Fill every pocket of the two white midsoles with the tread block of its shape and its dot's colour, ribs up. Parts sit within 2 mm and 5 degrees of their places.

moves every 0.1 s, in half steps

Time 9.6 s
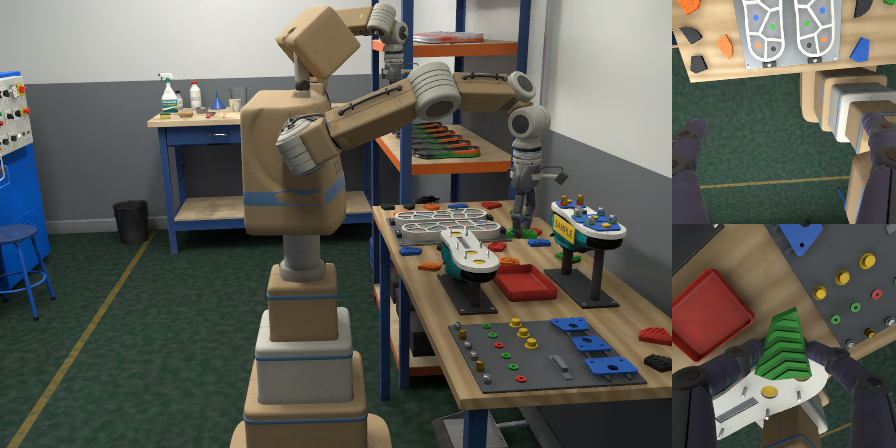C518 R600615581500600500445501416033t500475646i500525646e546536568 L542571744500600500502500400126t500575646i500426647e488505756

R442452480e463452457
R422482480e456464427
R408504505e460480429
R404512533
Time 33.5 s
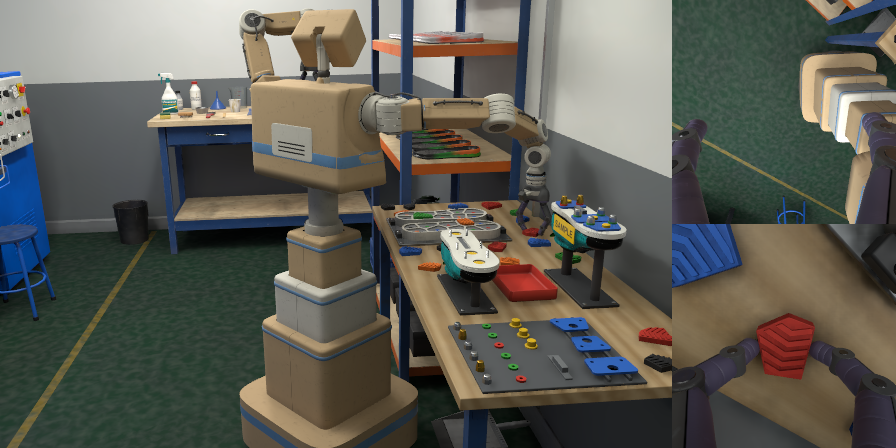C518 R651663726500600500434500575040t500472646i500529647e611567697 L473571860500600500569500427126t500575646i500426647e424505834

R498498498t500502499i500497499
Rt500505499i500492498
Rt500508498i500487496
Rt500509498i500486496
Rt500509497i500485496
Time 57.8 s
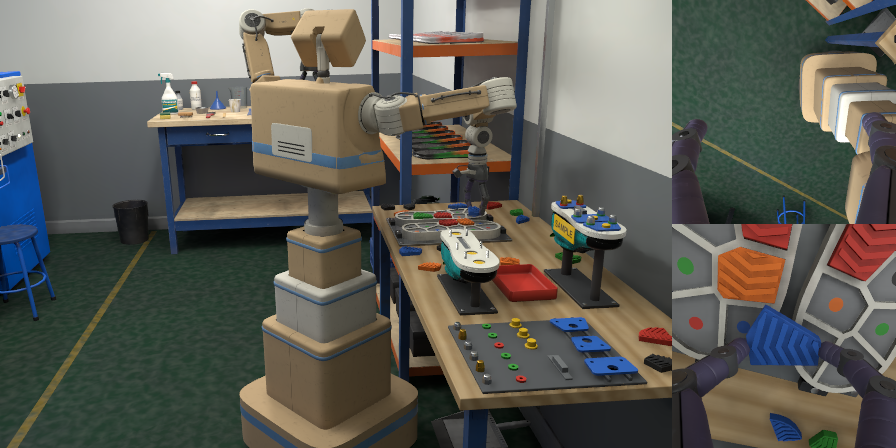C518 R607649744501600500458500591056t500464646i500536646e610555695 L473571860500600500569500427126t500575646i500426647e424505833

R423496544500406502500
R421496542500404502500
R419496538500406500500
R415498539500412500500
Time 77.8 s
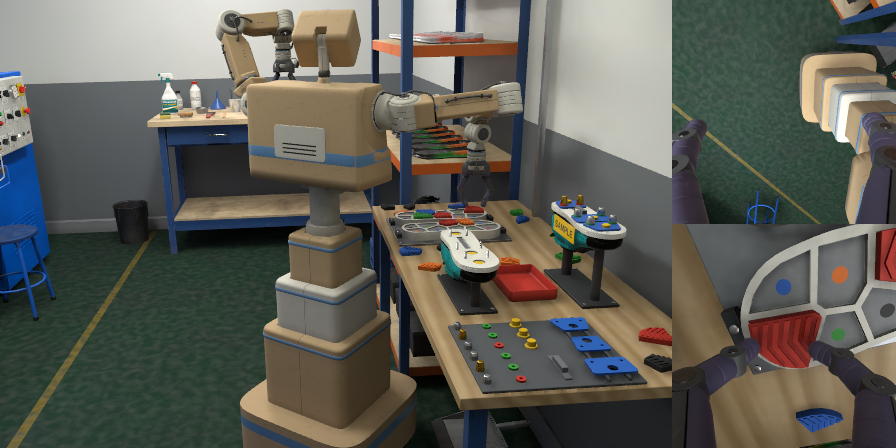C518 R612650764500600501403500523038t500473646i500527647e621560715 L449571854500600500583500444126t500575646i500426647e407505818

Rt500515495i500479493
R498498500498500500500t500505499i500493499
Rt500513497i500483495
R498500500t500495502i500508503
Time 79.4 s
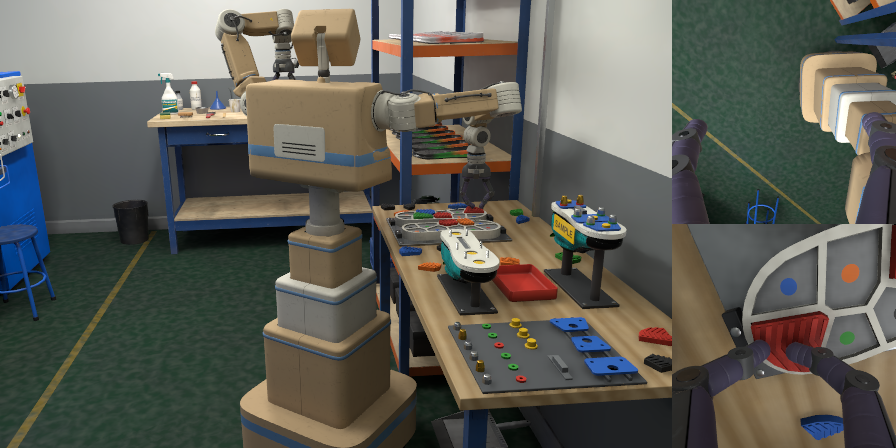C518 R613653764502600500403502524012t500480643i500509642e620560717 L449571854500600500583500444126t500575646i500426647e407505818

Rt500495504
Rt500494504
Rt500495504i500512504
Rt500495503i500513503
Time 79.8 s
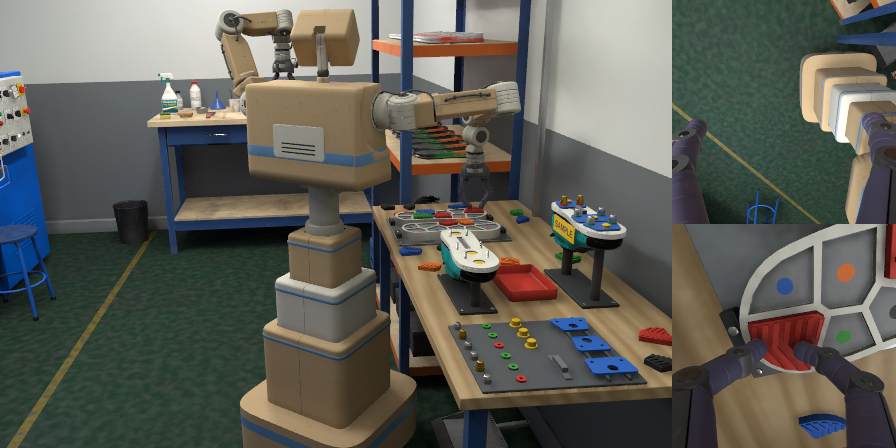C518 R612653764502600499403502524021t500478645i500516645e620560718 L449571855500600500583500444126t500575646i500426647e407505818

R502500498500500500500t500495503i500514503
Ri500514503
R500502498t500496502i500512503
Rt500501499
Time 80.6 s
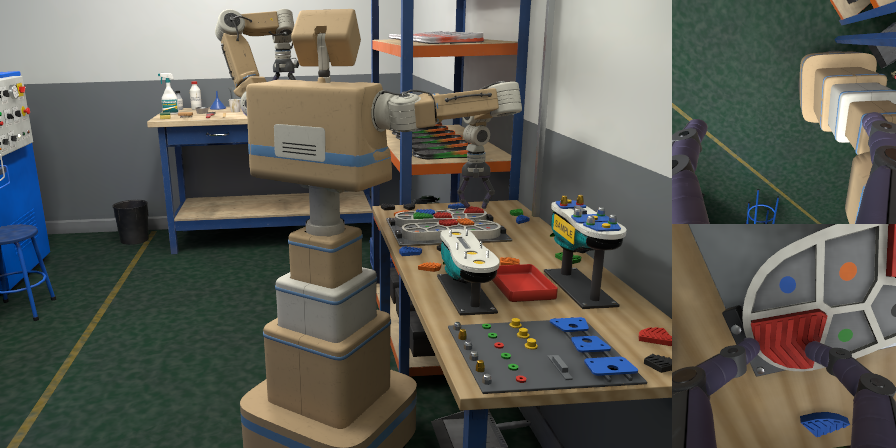C518 R613652764502600500403502524043t500469646i500529646e620560717 L449571854500600500583500444126t500575646i500426647e407505818

R495492510500504500500i500523502
R494488527500510500500i500510500
R492490555500532500500i500493499
R488496579500560500500i500488499e484494579
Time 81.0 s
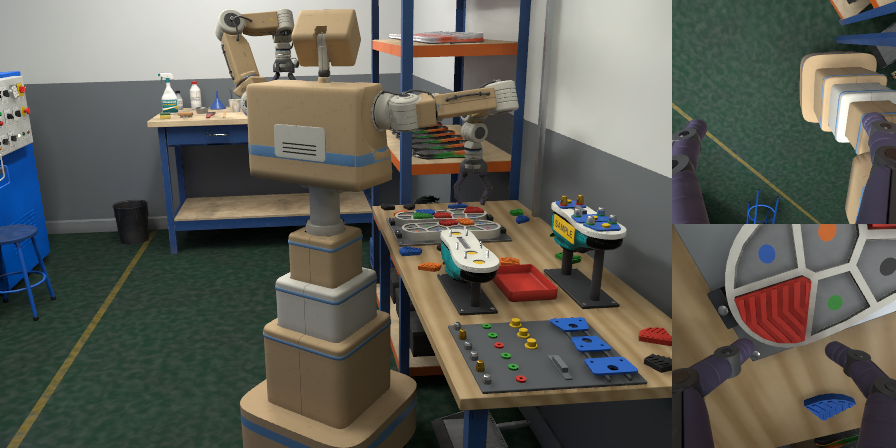C518 R612651773502600499409502541057t500467646i500541647e619559724 L449571854500600500583500444126t500575646i500426647e407505818

R485502593502578502500i500490499e473494592
R487502597502584502500
R489506595502584502500
R489510589504580500500
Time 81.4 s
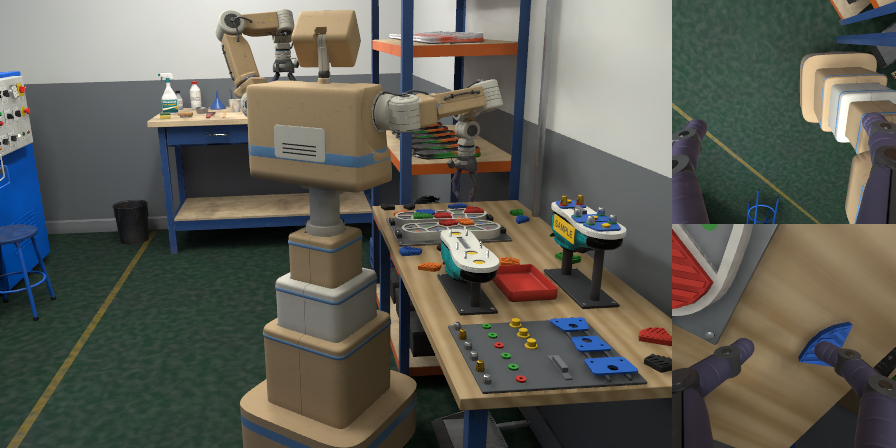C518 R609653794500600499450501587050t500467646i500534646e612561743 L449571855500600500583500444126t500575646i500426647e407505817

R490514573504560500500
R490518555502536500500
R494524531502516498500
R499526508502504498500
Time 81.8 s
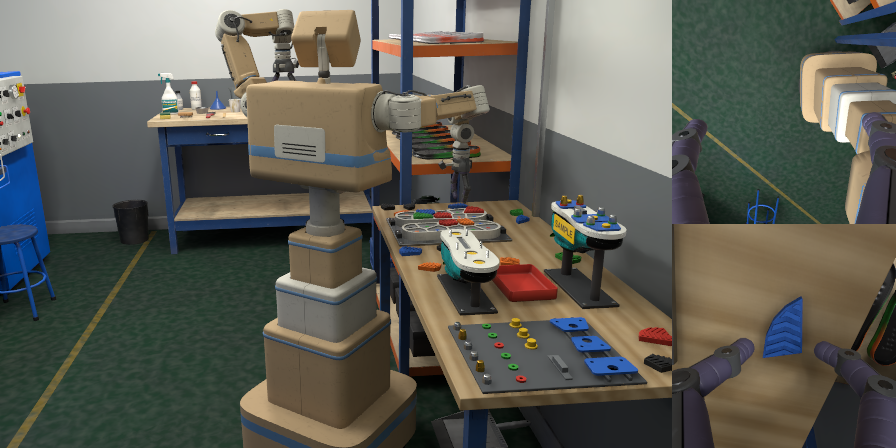C518 R607658805500600500472500596050t500467646i500533646e605566755 L449571855500600500583500444126t500575646i500426647e407505817

R502518498
hold
hold
hold
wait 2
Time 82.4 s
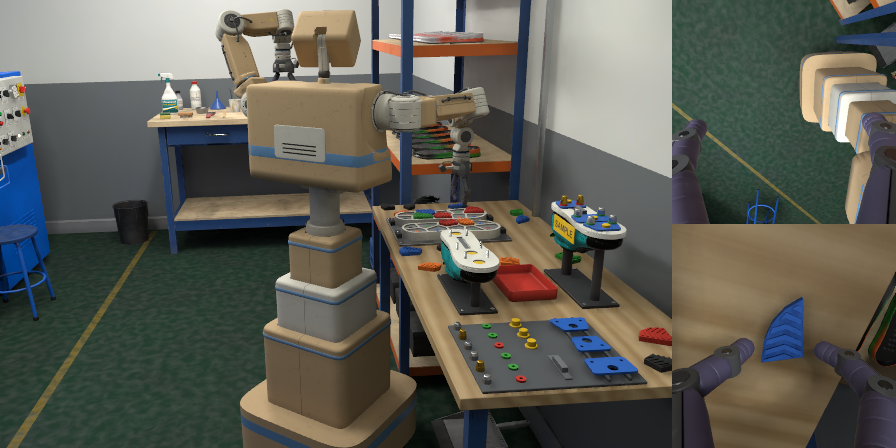C518 R608659805500600500472500596050t500467646i500533646e605568755 L449571855500600500583500444126t500575646i500426647e407505817

R500496496
hold
R500498496
R500498496
hold
Rt500505500i500496500
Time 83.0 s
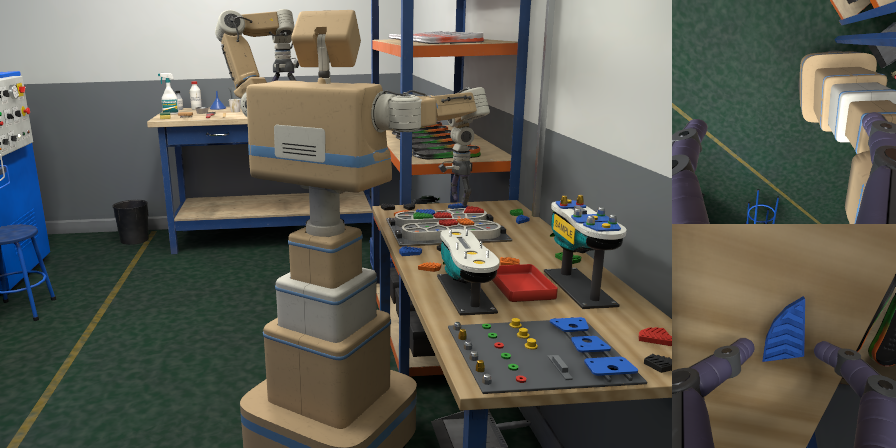C518 R608659804500600500472500596050t500467646i500533646e605567755 L449571855500600500583500444126t500575646i500426647e407505817

R500506498500502500500
R500514498t500505500i500496500
R500516498500502502500t500505500i500496500
R498512498t500505500i500496500
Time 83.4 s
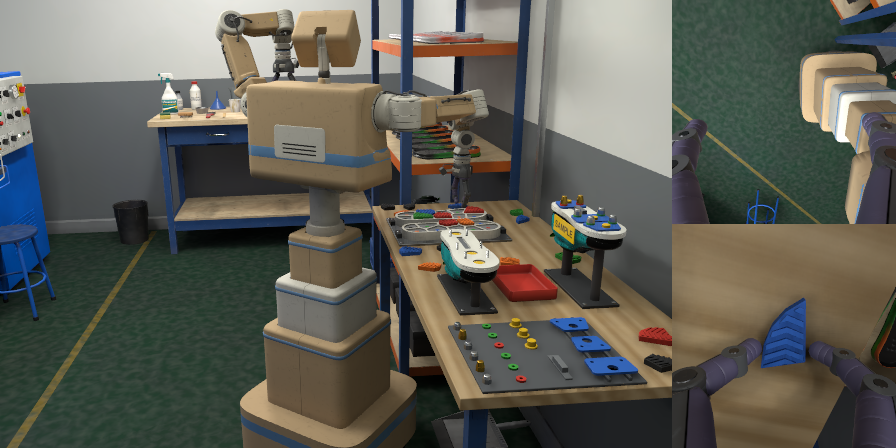C518 R608662805500600500473500596038t500474646i500528646e605569755 L449571855500600500583500444126t500575646i500426647e407505817

Rt500505500i500496500
Rt500505500i500496500
R500498498t500501500i500499500
Rt500504499i500494499
Rt500507497i500488497
Rt500508497i500487496
R500496496t500509497i500486496
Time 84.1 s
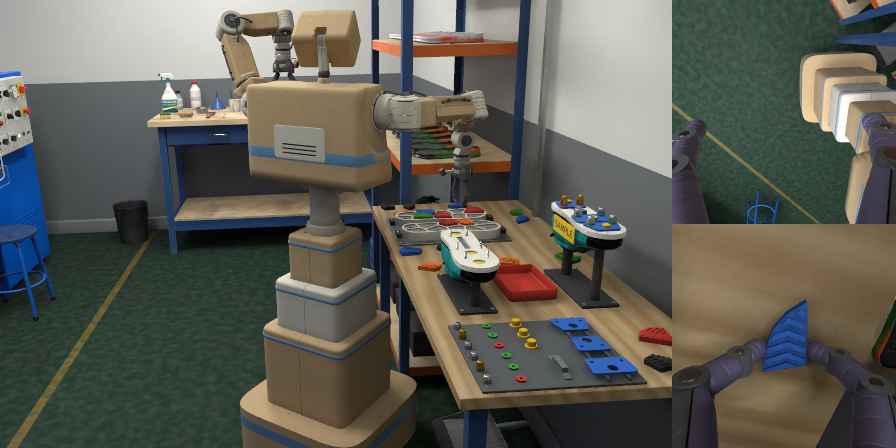C518 R608663805500600500473500596032t500477646i500525646e604570756 L449571855500600500583500444126t500575646i500426647e407505817

R500476494500498500500
R499452490500492500500
R500444468500468500500e520456472
R500444444500442500500e530448452
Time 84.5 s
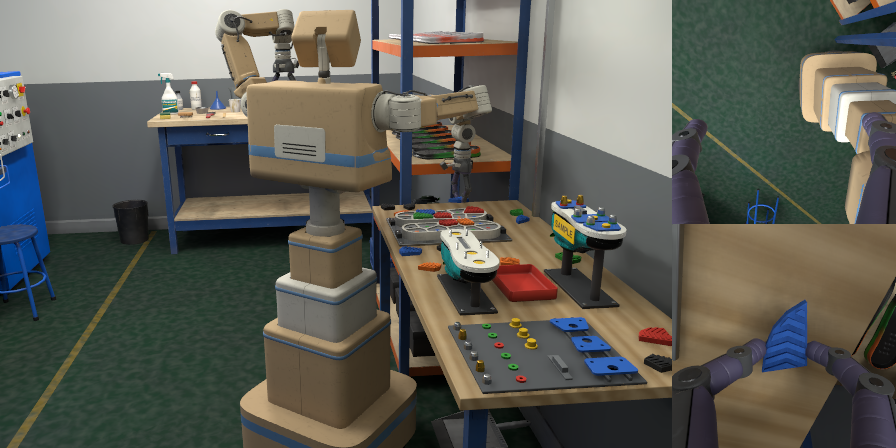C518 R608655802500600500462499593031t500477646i500525646e607564752 L449571855500600500583500444126t500575646i500426647e407505817

R501460430500422500500 L500498496
R503476428500410500500
R501488430498406500500
R501494430498408500500
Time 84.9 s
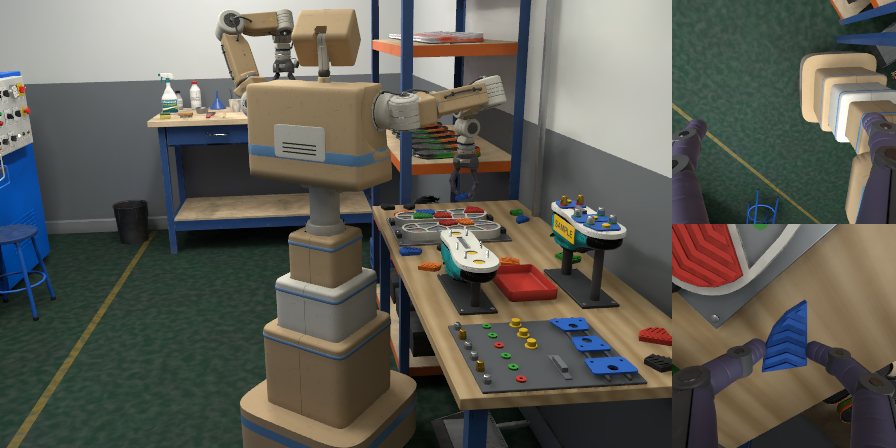C518 R608650787500600501415500552031t500477646i500525646e614557738 L449571854500600500583500444126t500575646i500426647e407505818

R501496430498406500500
R501496430498406500500e514486449
R501496430500406500500e512484445
R501498430500406500500
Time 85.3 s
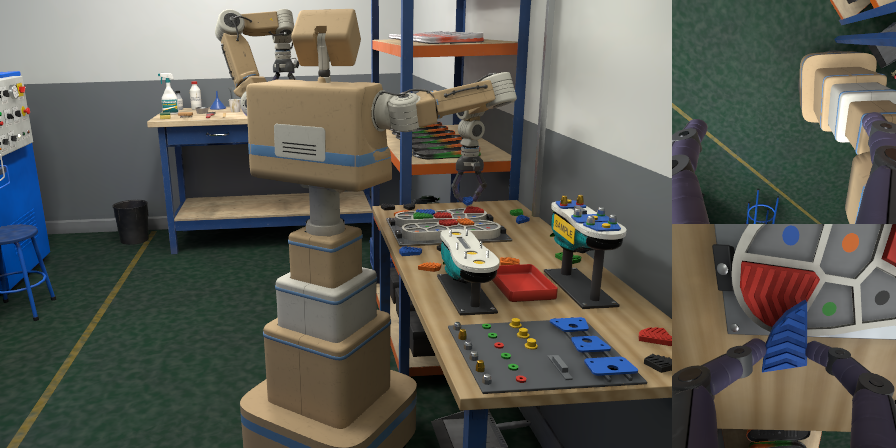C518 R609649772500600500401500484031t500477646i500525646e618554725 L449571855500600500583500444126t500575646i500426647e407505818

R501498430498406500500
R501498430498406500500
R501498432498406500500
R501498430500406500500
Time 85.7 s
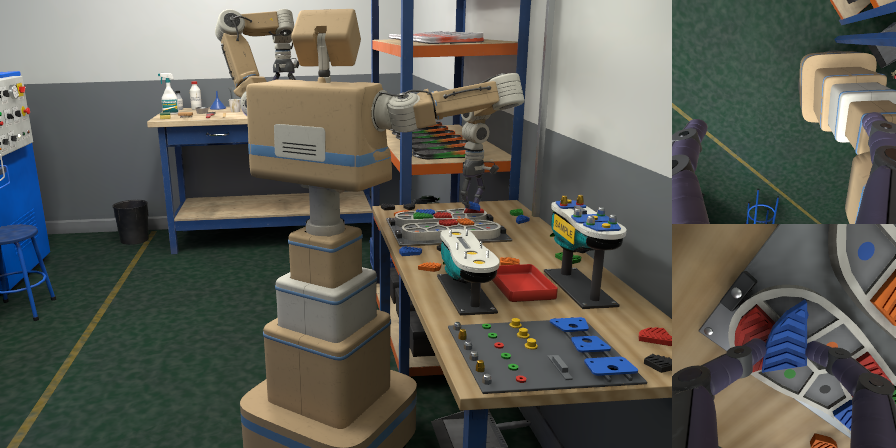C518 R609649757500600500436500423031t500477646i500525646e620554711 L449571854500600500583500444126t500575646i500426647e407505818

R499498428500406500500
R500500424500408500500
R500502424498428500500
R501504428498450498500
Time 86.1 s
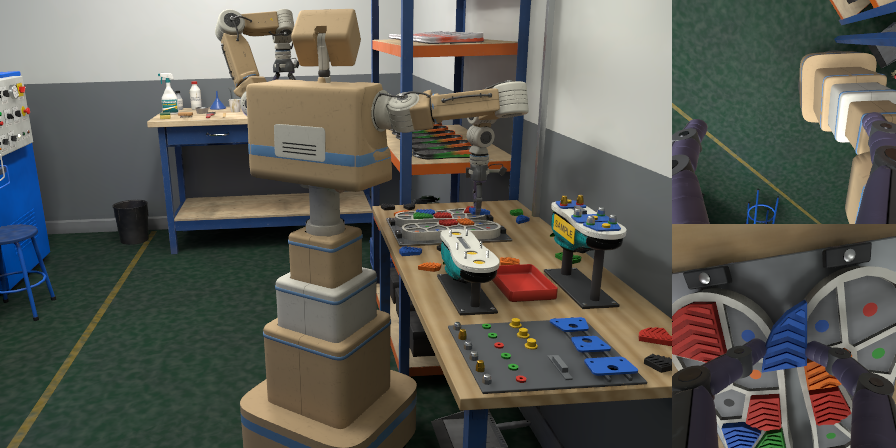C518 R610650741500600500494500400031t500477646i500525646e619558693 L449571854500600500583500444126t500575646i500426647e407505818

R500512450500474498500
R500520472500490500500
R499514488498498500500
hold
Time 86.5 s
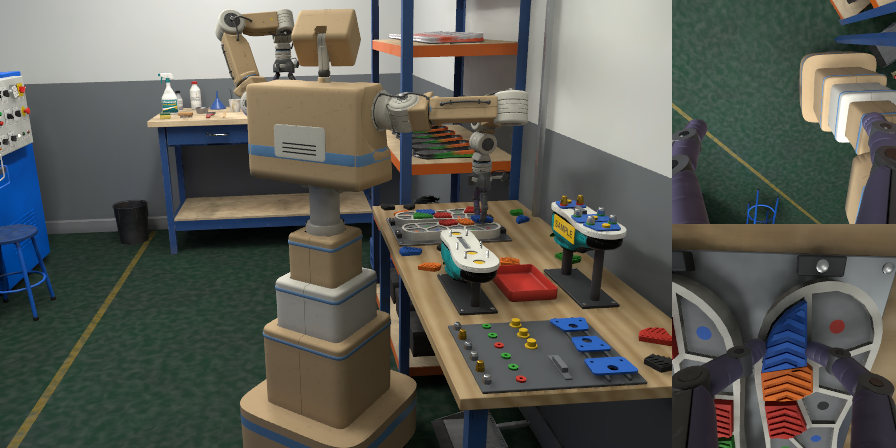C518 R610653733500600500507500400031t500477646i500525646e617562686 L449571854500600500583500444126t500575646i500426647e407505818

hold
hold
hold
hold
hold
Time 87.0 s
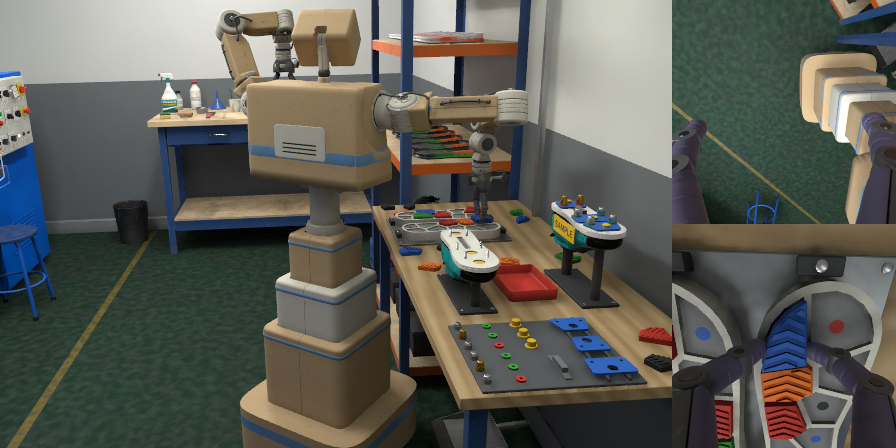C518 R610653733500600499506499400031t500477646i500525646e617562686 L449571854500600500583500444126t500575646i500426647e407505818

R496498502
hold
R498496500
hold
hold
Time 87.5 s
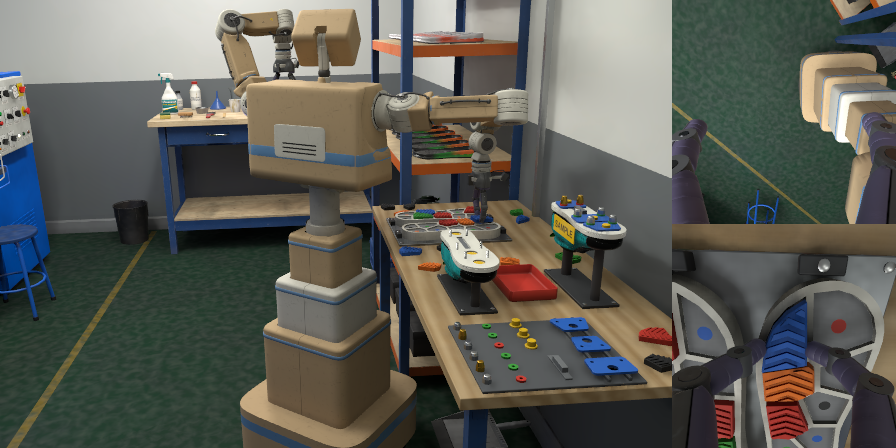C518 R610653734500600499506499400031t500477646i500525646e617562687 L449571854500600500583500444126t500575646i500426647e407505818

R498498498502500498500
R498500498502500496500
R498502498
R498504498e502510502
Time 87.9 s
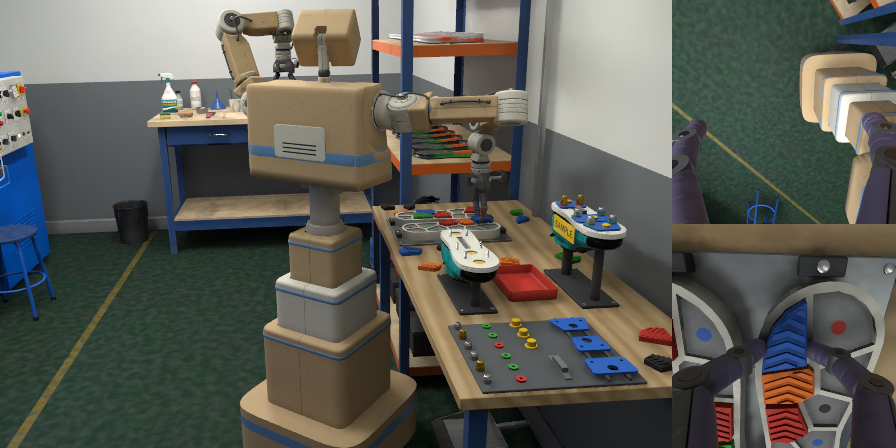C518 R610654734502600500506500400031t500477646i500525646e617562686 L449571854500600500583500444126t500575646i500426647e407505818

hold
hold
hold
Rt500504499i500493499
Rt500499500i500499500
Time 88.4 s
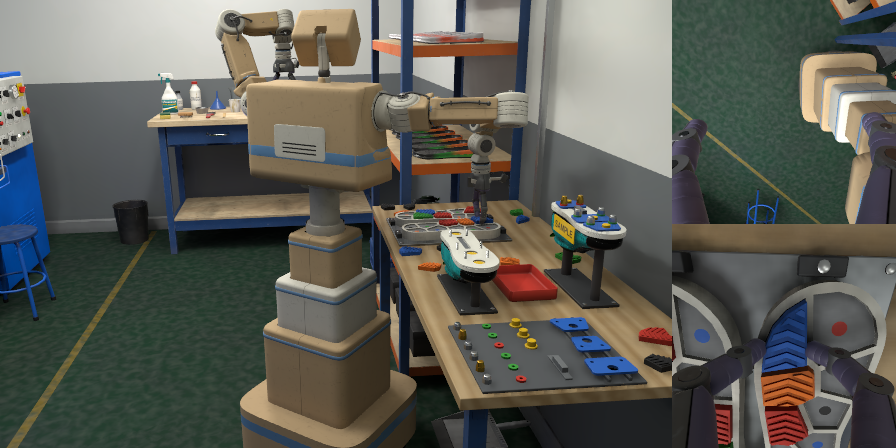C518 R610655734502600500506500400032t500477646i500525646e617564686 L449571854500600500583500444126t500575646i500426647e407505818

Rt500498500i500502500
Rt500498500i500503500
hold
Ri500501500
Ri500499500
hold
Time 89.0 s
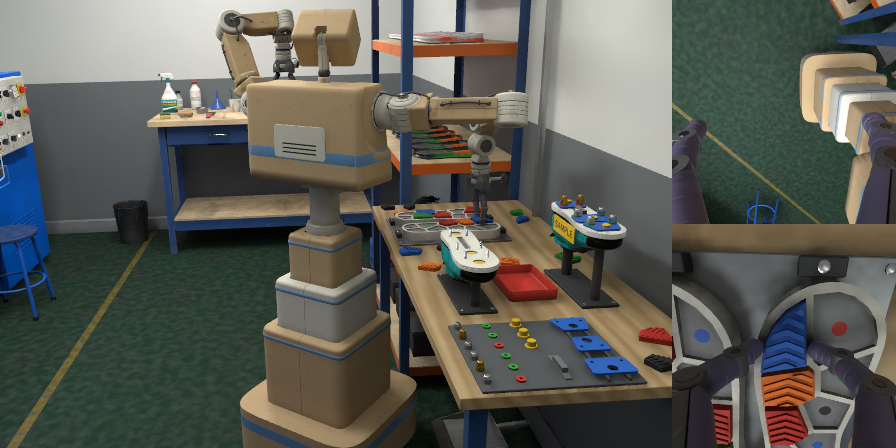C518 R610655733502600500506500400037t500474646i500528646e617564686 L449571854500600500583500444126t500575646i500426647e407505818

R498492500
R500484500500500502500
R500480498t500499500
R498482498500500502500t500498500
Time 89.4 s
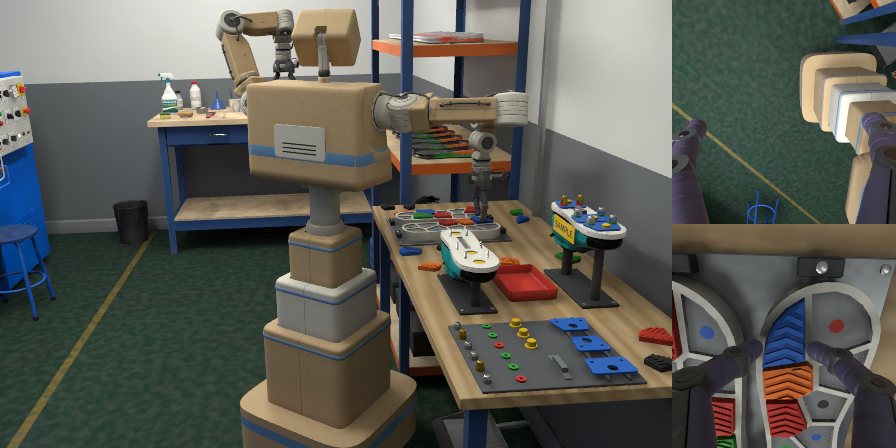C518 R610652733501600500506500400037t500474646i500527646e617563685 L449571854500600500583500444126t500575646i500426647e407505818

R498486498500500502500t500498500i500501500
hold
R498496500t500499500
hold
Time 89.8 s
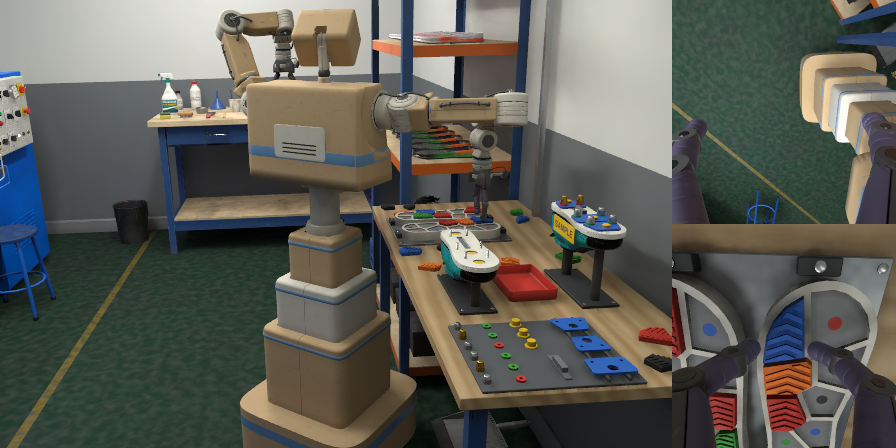C518 R610651734500600500506500400039t500472646i500528646e617563685 L449571854500600500583500444126t500575646i500426647e407505818

hold
R498496498500514500500t500512500i500489500
R498494496500528500500
R498494496500534500500t500511500i500488500
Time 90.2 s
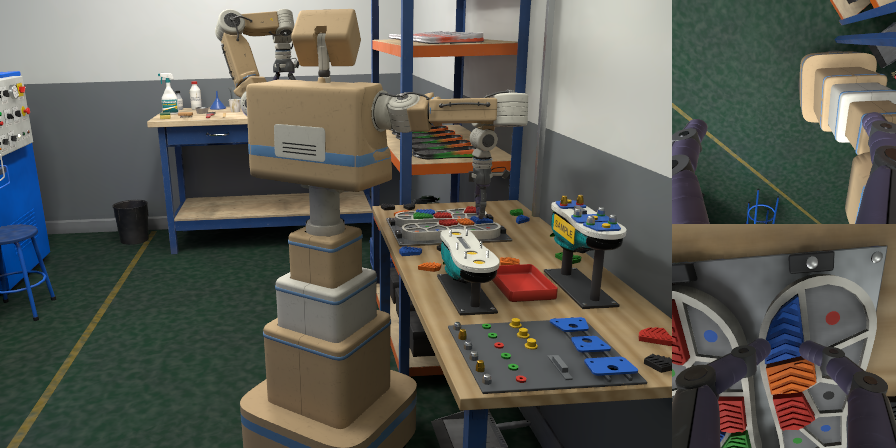C518 R610650733500600500493500400020t500482646i500519647e617563684 L449571854500600500583500444126t500575646i500426647e407505818

R498496498500534500500t500507497i500488496
R498498498500534500500t500502500i500496500
R500498496500532500500t500508497i500489496
R500498496500532500500t500498501i500503501
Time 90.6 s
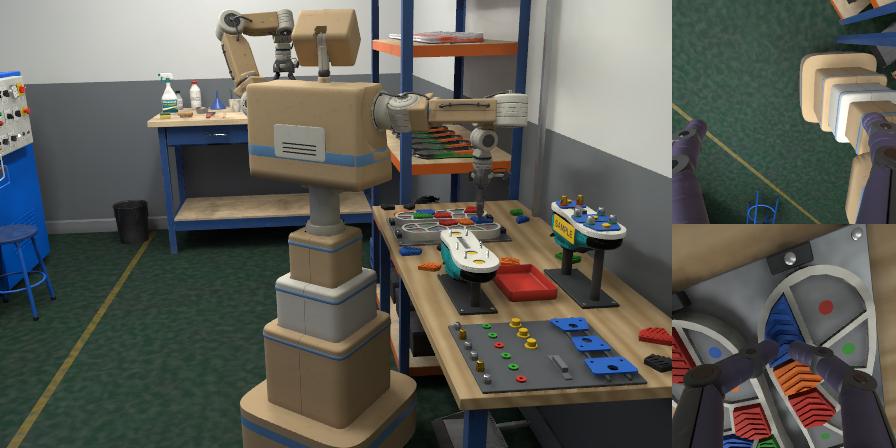C518 R610650733500600500468500405003t500489644i500509644e616564684 L449571854500600500583500444126t500575646i500426647e407505818

R498498498500532500500t500498501i500503501
R498498498500534500500t500496502i500505503
R498500498500530500500
R498508498500518500500i500501501
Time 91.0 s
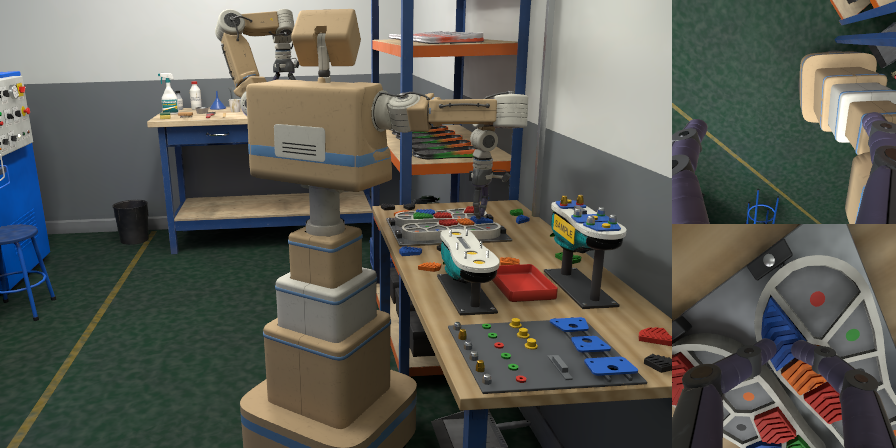C518 R610651733500600500447500415012t500485646i500514647e616564684 L449571854500600500583500444126t500575646i500426647e407505818

R498514498500506500500
R500512496
R502510496
R498512498
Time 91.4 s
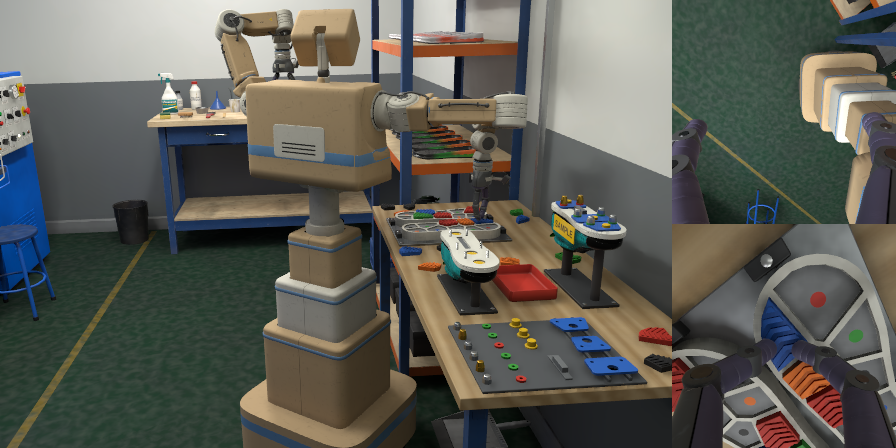C518 R610652733500600500446500416012t500486646i500514646e616565684 L449571855500600500583500444126t500575646i500426647e407505818

R494514500
R496518498500500500500t500499501
R498520496t500501500i500497500
R498520496t500504499i500492498
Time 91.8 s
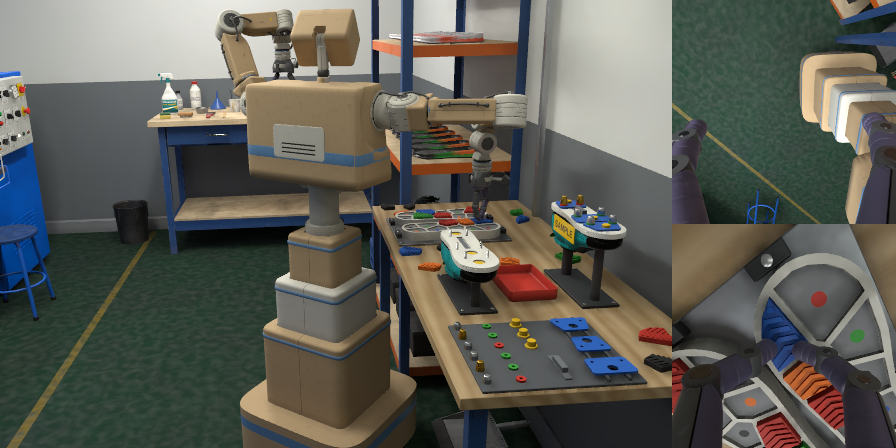C518 R610653733501600501446501416012t500486645i500515645e617565684 L449571855500600500583500444126t500575646i500426647e407505818

Rt500509497i500486495
Rt500512495i500481492
Rt500509497i500487494
R493512486t500486505i500517505
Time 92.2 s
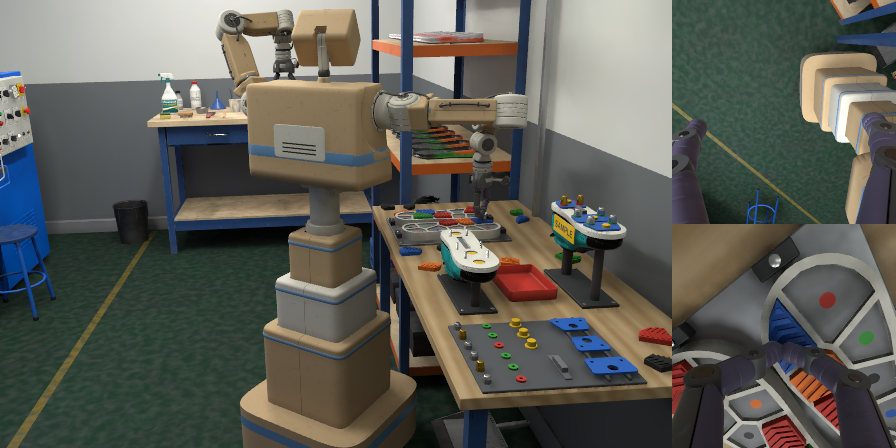C518 R611653734501600502446502416000t500491642i500504642e617565684 L449571855500600500583500444126t500575646i500426647e407505818

R491500487t500470505i500529505
R495488490t500466504
R513482507498504502500t500469502i500524502
R528480520498514500500t500496499
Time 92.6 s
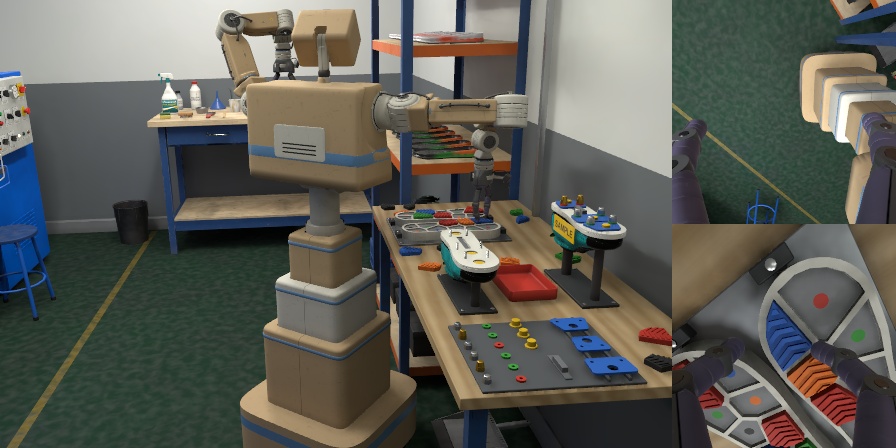C518 R612651734500600500444500417060t500456646i500533647e617564684 L449571854500600500583500444126t500575646i500426647e407505818

R544482531500540500500t500507500i500503500e508478531
R555490538500568500500t500510500
R561494541500584500500i500497500
R559496542500588500500
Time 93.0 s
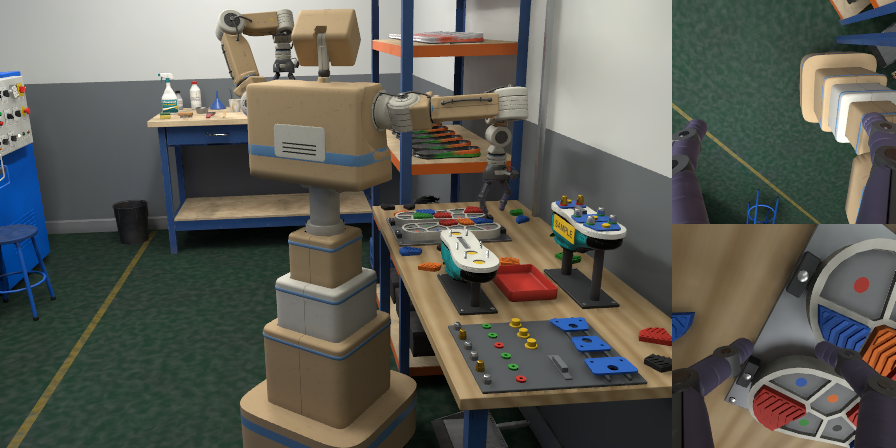C518 R625649742499600500410499456051t500466646i500533647e619561692 L449571854500600500583500444126t500575646i500426647e407505818

R557496540500588498500
R557496540500588498500
R557498540500590498500e506490556
R557500540500590498500
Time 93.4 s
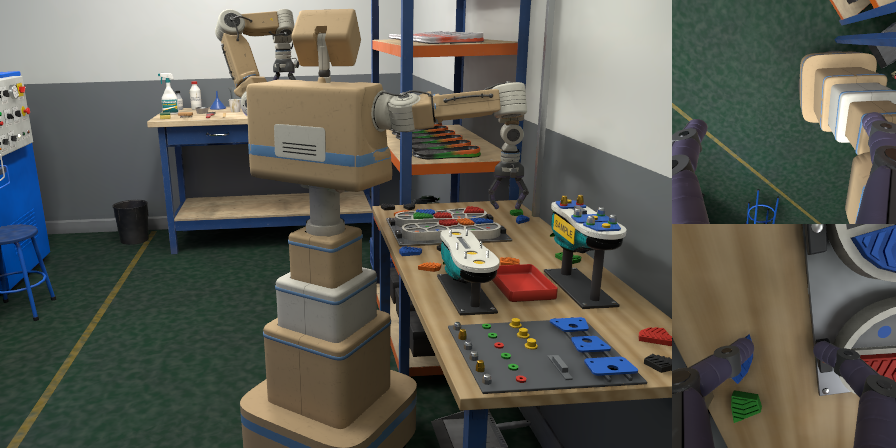C518 R638650751499600500403500522050t500466646i500533647e621559704 L449571854500600500583500444126t500575646i500426647e407505818

R559500542502592498500
R557508538502584498500
R553520536500570498500
R542530529500546498500
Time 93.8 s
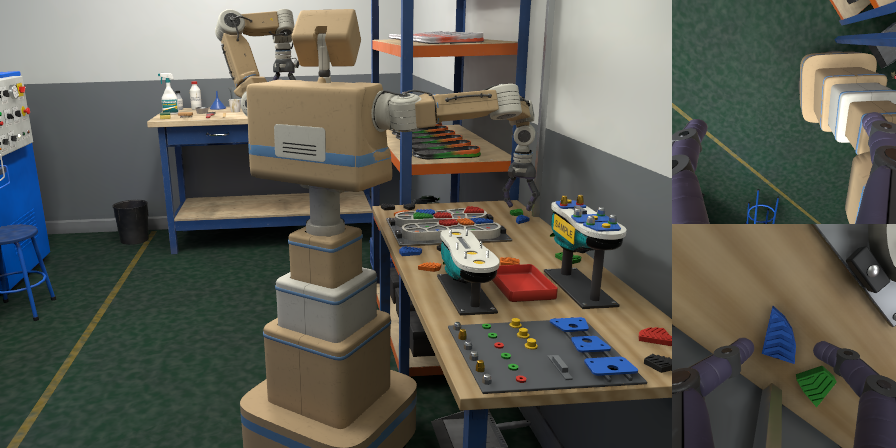C518 R649652759499600500427500568050t500466646i500533647e620562719 L449571854500600500583500444126t500575646i500426647e407505818

R525532518500524498500
R508530505
R500516498
R498502498502500498500
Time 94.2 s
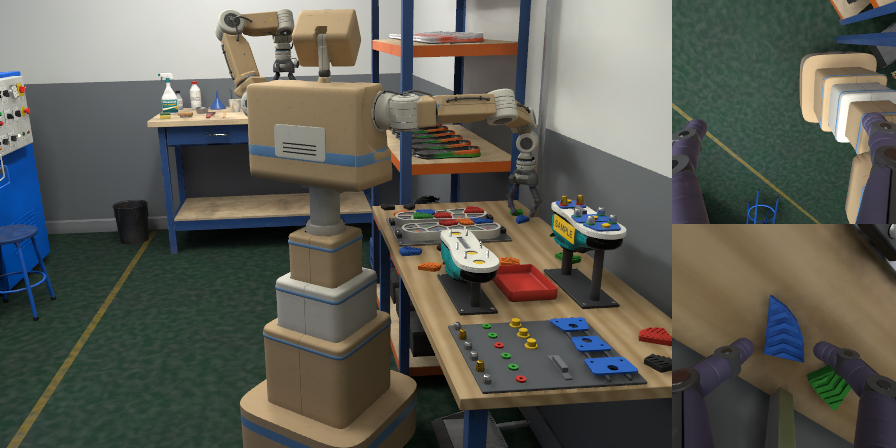C518 R652659762500600500435500576050t500466646i500533647e619566725 L449571854500600500583500444126t500575646i500426647e407505818

hold
hold
R498506498t500505500i500495500
R496516498500502500500
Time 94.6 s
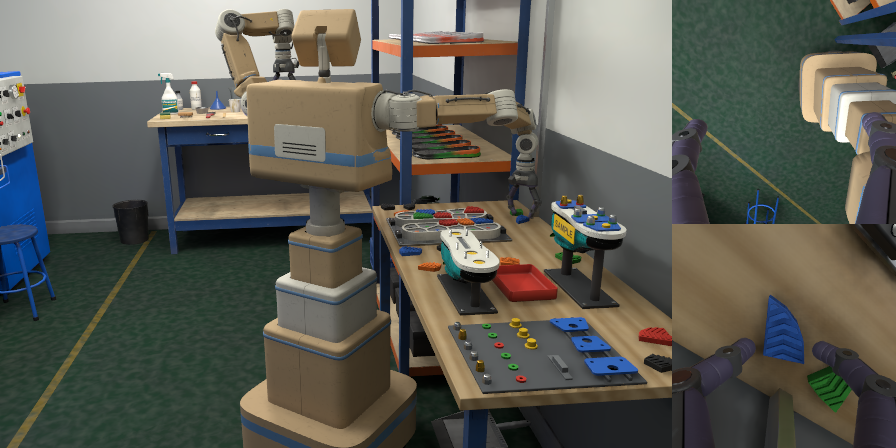C518 R652660762500600500435500576045t500469646i500531647e620567724 L449571854500600500583500444126t500575646i500426647e407505818

R496518498t500505500i500495500
R498512498t500505500i500495500
R498506498t500505500i500495500
Rt500505500i500495500
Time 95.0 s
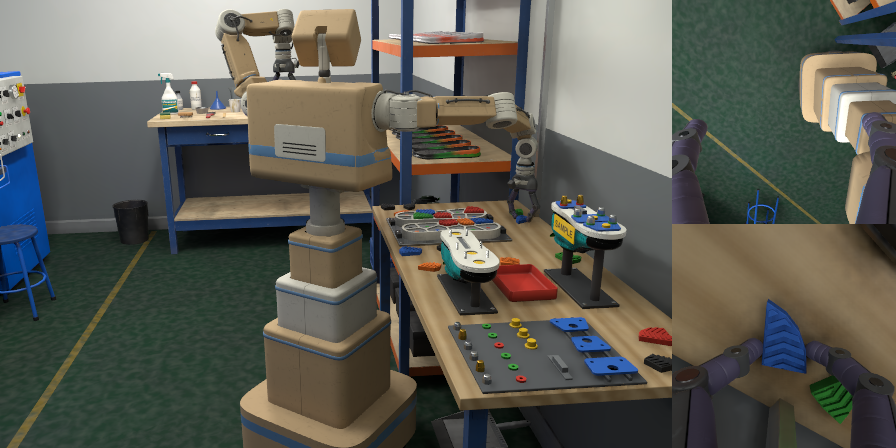C518 R652663762500600500436500577034t500475646i500525647e619569725 L449571854500600500583500444126t500575646i500426647e407505818

Rt500501500i500499500
Rt500504499i500495499
Rt500507498i500490497
Rt500509497i500487496
R496492498i500487496
R496474498500496500500t500509497i500486496
R492454497500486498500
